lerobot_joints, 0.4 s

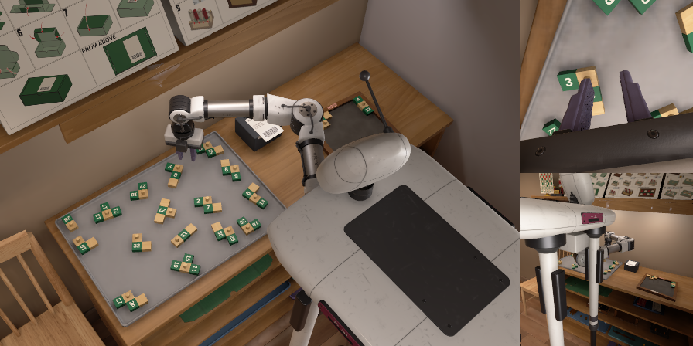R joints 40 98 -90 93 -81 90 102, 775 69 76, -1 -1 -100, -74 -67 1, 31. Torso joints 562. Base. Camera -222 616 1593, 44 -37 -82, -62 -78 3
{"j1.pos": 39.6, "j2.pos": 98.5, "j3.pos": -89.8, "j4.pos": 93.4, "j5.pos": -81.2, "j6.pos": 90.4, "j7.pos": 101.6, "grip.pos": 28, "t1.pos": 562.2, "forward.pos": 0.0, "left.pos": 0.0, "turn_left.pos": 0.0}

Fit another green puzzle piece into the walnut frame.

{"j1.pos": 36.0, "j2.pos": 97.4, "j3.pos": -91.2, "j4.pos": 91.8, "j5.pos": -82.6, "j6.pos": 88.5, "j7.pos": 104.3, "grip.pos": 28, "t1.pos": 562.2, "forward.pos": -0.1, "left.pos": -0.1, "turn_left.pos": 0.0}
